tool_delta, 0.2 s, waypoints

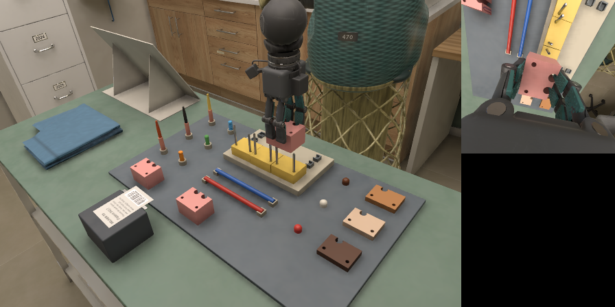R 79 429 684, 0 100 -2, 70 1 71, 54. Base. Camera 618, -6 58 81, 100 10 0

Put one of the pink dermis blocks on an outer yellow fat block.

R508520499498501500490 B500500501
